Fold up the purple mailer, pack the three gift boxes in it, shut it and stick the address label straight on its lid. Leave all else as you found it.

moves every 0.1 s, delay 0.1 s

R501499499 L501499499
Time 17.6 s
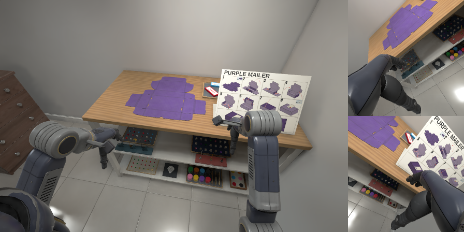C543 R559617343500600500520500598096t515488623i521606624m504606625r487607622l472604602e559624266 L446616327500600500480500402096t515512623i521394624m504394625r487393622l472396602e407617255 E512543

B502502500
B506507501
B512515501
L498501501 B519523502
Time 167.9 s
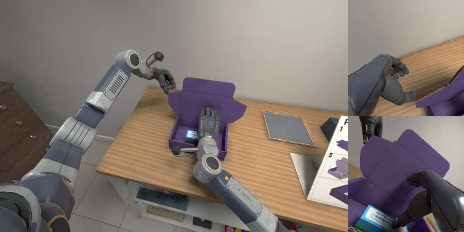C544 R533616359513565575511424564096t515490624i521605624m504605625r487605621l472603603e580625253 L498598396548586486471500404045t515483625i521424626m504423625r487422622l472421609e430585316 E512544

R502510503
hold
Rt501493498
Rt501491497
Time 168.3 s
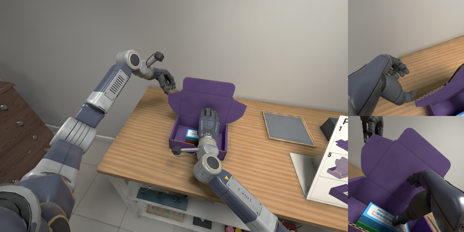C544 R533617360512566574511425565095t515495625i521605624m504605625r487605621l472603603e580625254 L498598397548586486471500404045t515483625i521424626m504423625r487422622l472421609e430585317 E512544

Rt501490497
Rt501489496
Rt501488496
Rt501487496 L501500500
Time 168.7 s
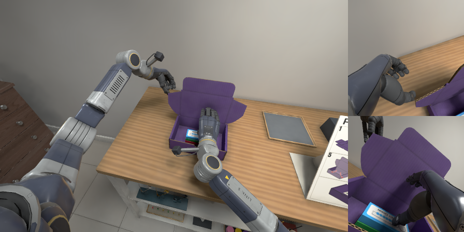C544 R533617360512566574511425565095t515494624i521605624m504605625r487605621l472603603e580625254 L498598397548586486471500404045t515483625i521424626m504423625r487422622l472421609e430585317 E512544

Rt502486496
Rt500485495 L501500500
Rt503484494m500501500
Rt501484493
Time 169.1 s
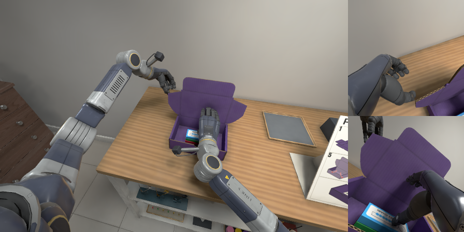C544 R533616360512566574511425565096t515494625i521605624m504604625r487605621l472603603e580625254 L498598397548586486471500404045t515483625i521424626m504423625r487422622l472421609e430585316 E512544

Rt501483493
Rt500482493m500502500
Rt500482493
Rt500481492
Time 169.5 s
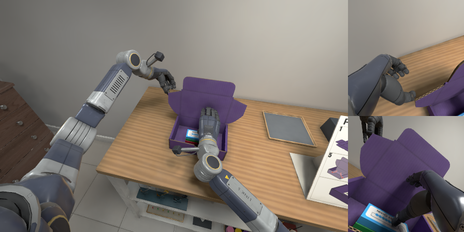C544 R533616361513565575511424564096t516493624i521605624m504604626r487605621l472603603e580625254 L498598397548586486471500404045t515483625i521424626m504423625r487422622l472421609e430585316 E512544

Rt500481492
Rt500480491m499502499
L504503494
Rt499479491 L509506487500501499500t500501500i500499500m500499500r500499500l500499500
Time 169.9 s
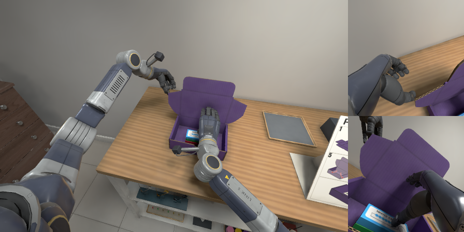C544 R533616361513565575511424564096t516492624i521605624m504605625r487605621l472603603e580625254 L498598396548586486471500404045t515483625i521423626m504423625r487422622l472421609e430585316 E512544

L507505483499502497500
Rt499479491m500502500 L502502481498503496500t500502500i500498500
L501500481498504495500r500499500l500499500
Rt499478490 L503500482498505494500t501504500
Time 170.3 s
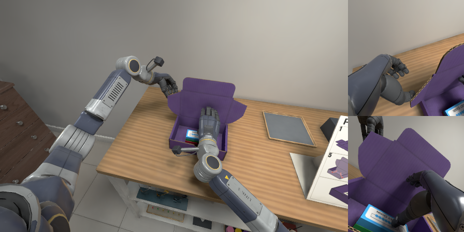C544 R533616360513565575511424564096t515491624i521605624m504604625r487605622l472603603e580625254 L501600389552584483468500405045t515482624i521422626m504422625r487422622l472420609e428590313 E512544

Rr500501500 L507500483497506492500
Rm501504500 L510500484496507491500t501504500i500502500m500501500r500502500l500502500
L512501486495508490500
L514501487494508489500t502502500i500503500m500502500e505507498
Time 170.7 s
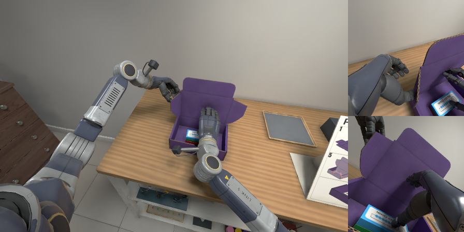C544 R533616360513565575512424564096t515490624i521605624m504604625r487605622l472603603e580625254 L504599382559576474459500409043t513481624i521422626m504422625r487422622l472420609e428595310 E512544

Rr500501500 L516501489494507488500t502497500r500503500l500503500
Rm501505500 L517502491494505488500t503486498i500507499m500503499r500505500l500505500
Rt500480491 L517502493494500490500t504475494i500513497m500506498r500505500l500505500
L516502496495496492500t504468490i500517496m500510498r500505500l500505500
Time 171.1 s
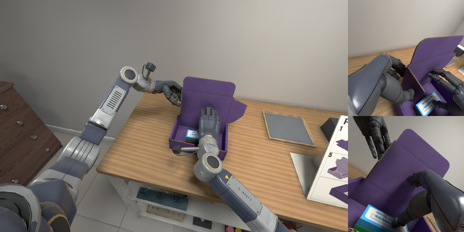C544 R533616361513565575512424564096t515490624i521605624m504606626r487606622l472603603e580625254 L510600377569562462451500413034t514475623i521427625m504425625r487426622l472424609e431599310 E512544

Rt500481491 L514501498497494493500t503478493i500513497m500507499
L512500498498492495500i500516496m500507499r500505500l500505500
Rt500482492m500502499 L509500499499492497500t501491497i500517495m500506499r500506500l500506500
Rt500482492 L508500499499492497500t501492498i500516495m500506499r500506500l500506500
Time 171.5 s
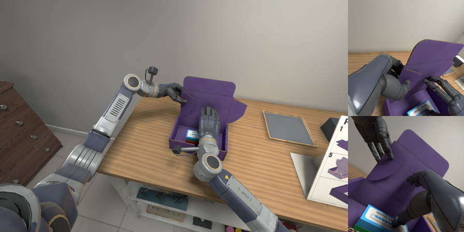C544 R533616360513565575512424564096t515490624i521605624m504606626r487606622l472603603e580625254 L515600377578553467461500408004t516455618i520437623m505435623r487432622l472430609e433604306 E512544

Rt500483492 L507500498499493498500t501490497i500514496m500505499r500504500
Rt501484493m500501500 L506500498499494499500t502487495i500514496m500504500r500504500l500504500
L506501498500495499500t502484493i499515495m500505499
Rt502485494 L506501498500495499500t502483493i499517494m500506499r500503500l500503500
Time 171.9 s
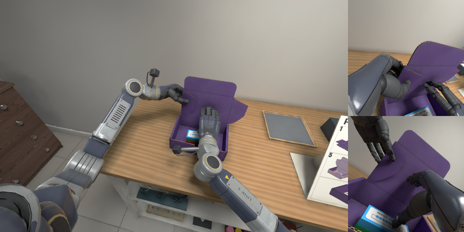C544 R533616361513565575511424564096t514490624i521605624m504606625r487606622l472603603e581625254 L516600378582551475471500404001t515456619i521439624m504439623r487438622l472436609e433607303 E512544

Rt502486494 L506501498500497500500t503482492i499518493m500507498r500503500l501502500
Rt503487494m500499500 L505501498t503480491i500520492m500508497l501502500
Rt503488495 Lt504479489i500521491m500510496r501506498l500503500
Lt504478489i500522491r501507497
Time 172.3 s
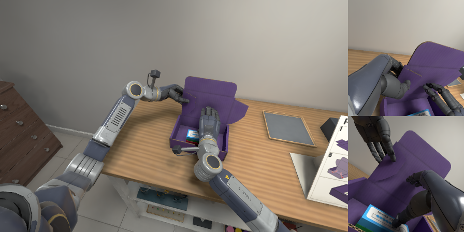C544 R533616361513566574511424565096t514491624i521605624m504606625r487606622l472603603e581625254 L517600378584550478475500403001t514455620i519440624m504440624r487439622l473439609e433609302 E512544

Rt504488495
Rm500499500
Rt504489496m500499501 Li504518493r501505498
L504503498500504501500t503485494i504514495m501507497r500503499
Rt504490496 L504502498500509503500t502492498i502511497m501505498r500502499
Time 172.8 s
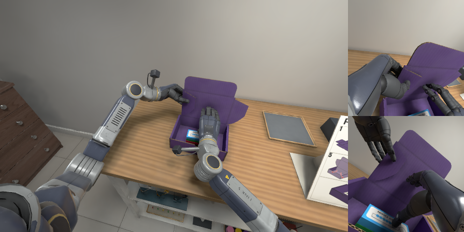C544 R534616361513566574511424565096t515492624i521605624m504605625r487606622l472603603e581625254 L517599378584550478475501403000t514456620i517441624m503440624r487441621l472441609e433609302 E512544

L504501499501512504500t500497499i499504499m500502499r500501500
Rm500501500l500501500 L503500499501512504500t499500500i498501500m499500500r500499500
R500499496500501500500t503490496 L496500499502512505500t499500499i498499499m499498500r500498500l500498500e499481515
R499488488500502500500t503491496m500501499 L489499500503512508500t499499499i499501499m500500499r500499500l500499500
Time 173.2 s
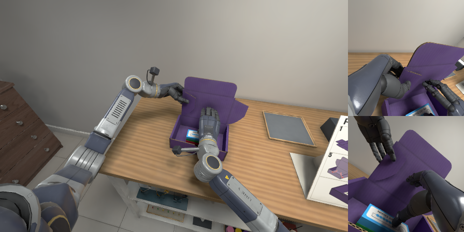C544 R533616360513565575511424564096t515492624i521605624m504605626r487606622l472603603e580625254 L516599378578553467461501408003t514457621i518439625m504440624r487441621l472441609e434604306 E512544

R497476478500502501500t501494497 L479498505506507512500t499500499i499500499m500499500r500498500l500498500
R496468469499501501500t498506502m500499499r500498500l500499501e499501498 L473496507508501515500t500501499i499499500m500498500r500497500l500497500
R507473467494498504500t498508504i500498501m500496500r500496500e504501492 L471495508509496517500t500516501i500488500m500487501r500487500l499486500
R523482470487495508500t498509504i500496501m500494501r500495500l500497502e510501485 L473494508509492518500t501514502i502490500m501490501r500493500l500492500
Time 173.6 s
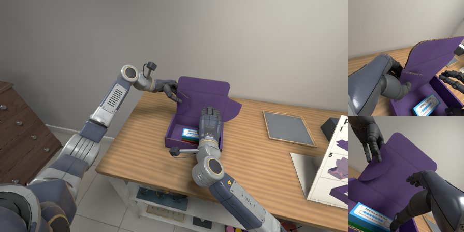C544 R532608351514567573513425565096t517485621i521605624m504605625r487606622l472602604e579626252 L508600379564567464451500413009t513461621i516436625m503438624r487438621l472438609e430596310 E512544

R534488474484493511500t499507502i500493501m500494501r500496500e515499485 L477495507508491517500t501520502i503488500m501489501r500490500l500488500
R536491477483492511500t499506502i500496501m500498500r500494500l500496502e521495490 L482497505507492514500t501508502i504496501m501497501r500497500l501495500
R536492479483492511500t499499500i500499500m500499500r500499500l500498501e525490495 L485500489507497510500t501512501i503491500m500490500r500489500l501488500
R535492481483493511500t500503500i500494500m500493500r500496500l500495502e528485499 L487503468508503507500t501503500i502498500m500497500r500496500l501496500
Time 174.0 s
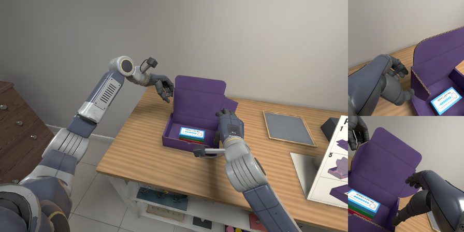C544 R544602340497582558516444581088t515495625i521598626m504599626r488599622l472598606e585626246 L497598383549585480462500407040t514480624i519424625m504426625r487427621l472425610e424591311 E512544

R537491490484496510500t500507499i500490500m500495500r500496500e531481506 L487505452509506506500t500510500i501491500m500490500r500489500l500490499
R540490502486498509500i500490499m500494500r500493500l500494502e532476513 L486506443510508506500t500503500i500500501m500499500r500498500l500497500
R545490515486501509500t500508499i500498499m500495500r500490500l500494502 L490507440513508506500t500510500i500492500m500491500r500490500l500490499
R547489524487504509500t500504500i500497500m500493500r500494500l500493501 L498509441516507505500t500502500i500499500m500499500r500498500l500498500
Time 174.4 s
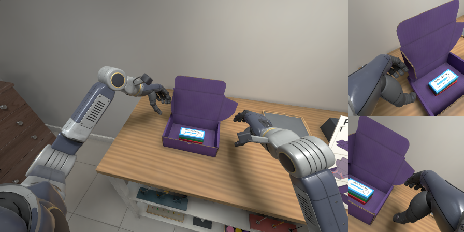C544 R560599336481591537517466593074t515502625i521589626m504594625r488594622l473592608e598618248 L490601366539591489456509411056t515488624i521417625m504417625r487418622l472415609e414599299 E512544

R544490533488504508500t500504500i500494500m500490500r500495500l500494501 L518511450520504503500t500510500i500491500m500491500r500490500l500492498
R539492540489503507500t500504500i500494500m500493500r500495500l500495500 L538511463525502500500t500502500i500499500m500499500r500499500l501500500e518538463
R529495546492502506500i500495500m500495500l500497500 L548508476527498498500t500509500i500491500m500491500r500491500l500494498
R519499549494501505500t500503500i500495500m500495500r500495500l500496500e502470532 L549505487526495497500t500504500i500497500m500499500r500499500l500499500
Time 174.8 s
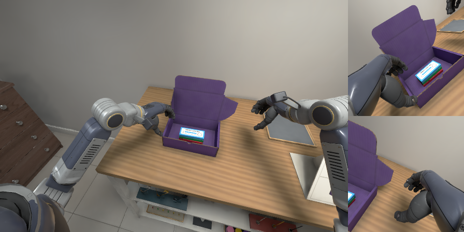C544 R579595349471594519524487596061t515508625i521584625m504584626r488586622l473584609e607604260 L497605346535592516450533420069t515495624i521411626m504411625r487411622l472408608e416615281 E512544

R508503545496500506500t500504500i500495500m500495500r500495500e496477528 L545502500523491496500t500509500i500491500m500491500r500490500l499492497
R498505538498500508500t500504500r500495500e491486523 L540499512521487496500t500510500i500491500m500490500r500490500l500492496
R490508528499500509500t500504500i500498500m500498500r500496500l500499500 L536500519518485496500t500507500i500493500m500491500r500492500l500493497
R486509519500501509500t500504500 L533503521516486496500t500507499i500494499m500492500r500493500l500493496
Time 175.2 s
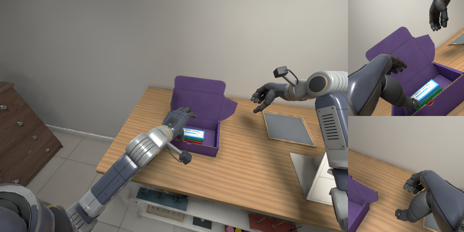C544 R583595368461591512524498597052t515512625i521579625m504578626r488580622l473581609e606594272 L517606347534579551462562431087t515504624i521401626m504403626r487402622l472403606e434628271 E512544

R488508511501501507500t500506500i500496500m500497500 L527509521513489497500m500495500r500495500
R493504504t500502500i500499500m500499500 L517516521508494498500i500497499
Rt500507499i500496499m500498499 L508518519504497499500
Rt500499500i500501500m500501500 L502516514l500501501
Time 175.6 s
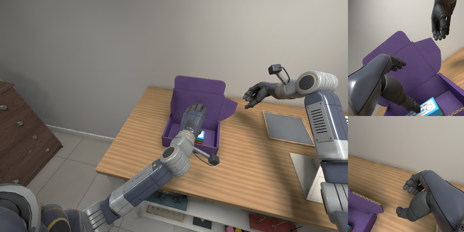C544 R579598374452587512525500597044t515517625i521576625m504576626r488578622l473580609e603594275 L529609356528566569475575438096t515511623i521396625m504395626r487394622l472397603e443629273 E512544

R499500499500500500500 L500513509l500501501
L500511505l500500501
L501509503l500499500
L500509503
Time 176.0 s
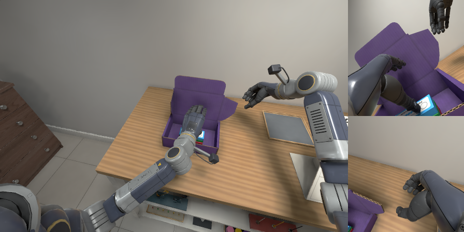C544 R579598374452587512525500597045t515517624i521576625m504577625r488578622l473580609e603594275 L530616361528565570476576439096t515511623i521395625m504395626r487394622l472397603e444630273 E512544

L500510503t501502499
L499509504t502505499
L499508504t502508498
Lt502511497
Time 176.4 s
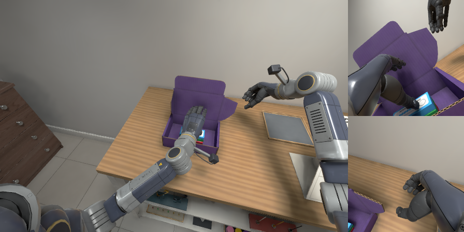C544 R579598375452587512525500597045t515517625i521577625m504577626r488578622l473580609e603594276 L531617362528566570476575439094t514504625i521395625m504395626r487394622l472396603e445630274 E512544

Lt501513497
Lt501515496
Lt501516495
Lt501517494
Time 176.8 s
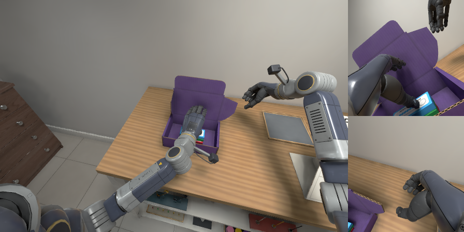C544 R579598375452587512525500597045t515517625i521577625m504577626r488578622l473580609e603594276 L530617362528566570476575439093t515503625i521395625m504395626r487394622l472396602e445629274 E512544

R500499500 Lt501519493
Lt501520493
Lt501521492
Lt501522492
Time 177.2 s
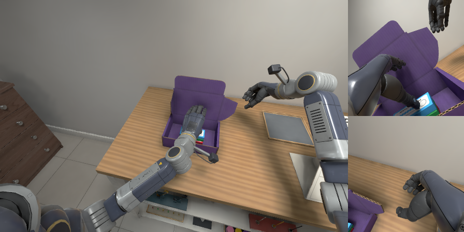C544 R579598375452587512525500597045t515517625i521577625m504577626r488578622l473580609e603594276 L530617362528565570476576439095t515505625i521395625m504395626r487394622l472396602e445629274 E512544

Lt501522491
L498504499t501523491e498500500
L496496496t501524490e497500501
R495500502500499500500 L492491496500499500500
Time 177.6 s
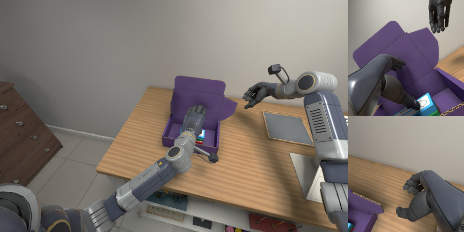C544 R579598374452587512525500597045t515517625i521577625m504577626r488578622l473580609e603594276 L530616362528565570476576439096t516507625i521395625m504395626r487394622l472396602e444629274 E512544

R485499507500498500500 L485493500501498500500
R478498510500497500500 L480495505502497500500t499494503
R477498511501497500500 L481500506501497500500t499485507
R484499508 L487504505501498499500t499483508i500501501r500501500
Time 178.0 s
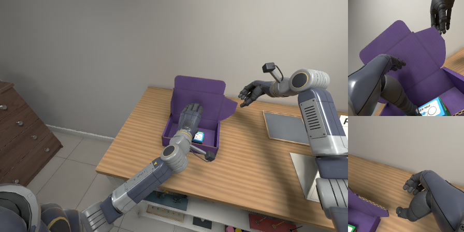C544 R573598377451587511522501597045t515517625i521577625m504577626r488578622l473580609e600593278 L525613362526565571478576439096t516528616i521395625m504395626r487394622l472396602e443630271 E512544

R493499503 L494507504t499484506i500504501m500502500
R498500500500500500500 L499509503t500493502i500501500m500501500
L500510503t500499500i500499500
L500510503
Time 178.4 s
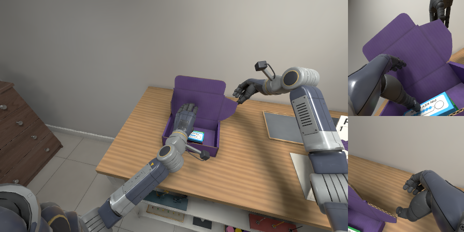C544 R570597379451586511521500598045t515517625i521577625m504577626r488578622l473580609e599592280 L522616364525564572479577439095t515507624i521398625m504396626r487395622l472396602e443631268 E512544

Lt500507498i500499500
R500500500 Lt500510497
Lt500512497
Lt500514496
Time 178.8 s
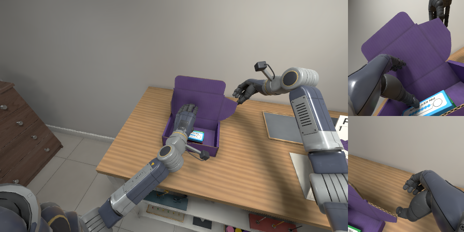C544 R570598380451586511521500598045t515517625i521577625m504577626r488578622l473580609e599592281 L522617365525564572479576439092t515503626i521396625m504396626r487395622l472396602e443631269 E512544

Lt500515495
Lt500516495
Lt500517494m500499500
Lt500518494
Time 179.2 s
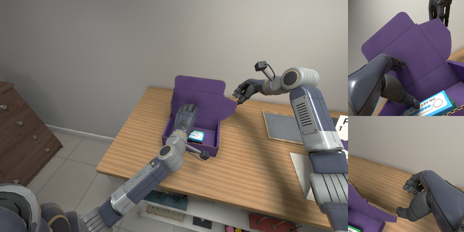C544 R570597380451586511521500598045t515517625i521577625m504577626r488578622l473580609e599592281 L522617365525564572479577439094t515505625i521396625m504396626r487395622l472396602e443631269 E512544

Lt500519493
R495502498 Lt500519493
R488506494500499500500 Lt500520492m500498499
R485506490500498502500t500499500i500501500m500501500r500501500 Lt500521492
R487503486501497504500 Lt500522492
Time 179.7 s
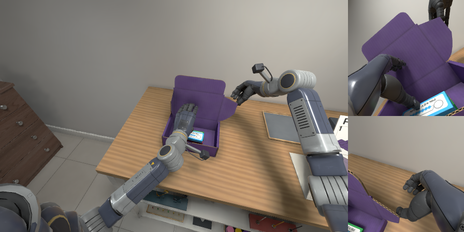C544 R567599378450586510520500598045t515517624i521577625m504577626r488578622l473580609e598594280 L522616365525564572479577439095t515506625i521396625m504396625r487395622l472396602e443631269 E512544

R489501484501496506500t500498500i500502500m500501500l500501500e503511489 L499508501
R488501484501495507500t500497500 Lt500522491
R487501487501495508500t500496500i500501500 Lt500523491m500497500r501499499
R485501490501494509500
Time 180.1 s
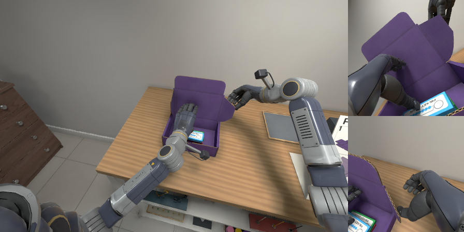C544 R561599372442581508514500599044t515519624i521578625m504578626r488578622l473581609e599599276 L522616365526564573479577440095t515507625i521396625m504397625r487396622l472396602e443631269 E512544

R483501493501493510500t501496500i500498500m500499500r500499500l500498500 Lt500524490m500496500r501498499
R481501495500492512500t502495500 Lt499525490
R481501497500493513500t502499500i500499500r500496500l500496500 Lr500499500
R481501499501495513500t502509499i500496499m500498499 Lt500526489m500495500
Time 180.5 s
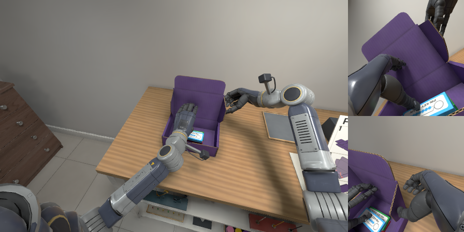C544 R554599369429570502503500600045t513517624i521577625m504577626r488578622l473579609e596603274 L522616366526564573480577440096t515507624i521396625m504397625r488395621l472396602e443631269 E512544

R482502502501498512500t503520497i500491499m500495499r500495500l500496500
R484502504500502511500t504532491i500484497m500491498l500497500 Lt500526488
R487501504500505508500m500492498r500497500l500496500
R488500504500507506500t503518494i500486497
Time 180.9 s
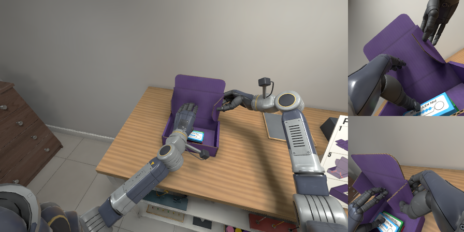C544 R547600370418557502503500600019t515536621i521570624m504571624r488573622l473575609e592607273 L522616366526564573479577440096t515508624i521396625m504394626r488394621l472396602e443631269 E512544

R489500504500508504500t502512496i500482495m500493499r500494500l500493500
R491500503501509503500i500482495m500493499r500493500 Lm501497499
R492500501501508502500t502509497i499484495m500493499r500493500l500494500
R493500501500506502500t502512495i499485495m500494499r500495500l500496500 L499510501499500501500t500525488
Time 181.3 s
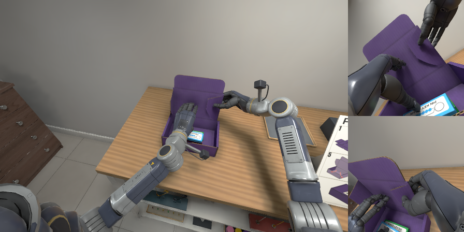C544 R545600372415552513515500599002t515545618i521562623m504563622r488566622l473568609e589612271 L521616366525564573480577440096t515510624i521396625m504395625r488394621l472396602e443631269 E512544

R493500501500505501500t502515494i499484494m500494499r500496500l500496500
R493500501501505501500t503516493i500483494
R493500500501504500500t503517493i500482494m500493498r500498500l500497500 L499511501m500498500
R494500500500501500500t504519492i500480493m500492497r500498500 Lt501522490
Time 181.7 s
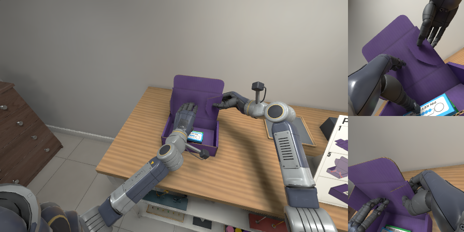C544 R544600372416550521524500597001t514545619i520561623m504561623r488562622l473564609e587614269 L521616366525564572479577439096t514512623i521396625m504394625r488394621l472396602e442631270 E512544

Rt504520490i500479491m501490496r500497499l500498500 Lt502521490
Rt504521490i500478491m501489496r500493497l499497500 Lt502520491
Lm501500500
Lt503519491
Lt503519492
R494500500500497499500t503516493i500485494m500491496r501496499 Lt503518492
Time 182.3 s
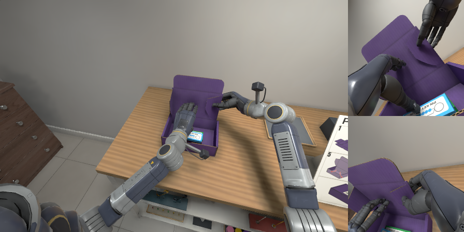C544 R544600372416550522525500597000t514545620i520560624m505560624r487560621l472560609e586615268 L521616366525564572479577439096t514512623i521396625m504394625r488394621l472396602e442631270 E512544

R494500501499493498500t501508497i500489496m500493497r501497499 Lm500500501
R495500501499489497500t501504499i500494499m500497499r500499500 Lt503518492
R497500500499488496500t500501500i499500500m501500500r499500500 Lm500501501
R501499498499488495500t500500499i500501500m500502500r499502500l500502500 Lt504517492
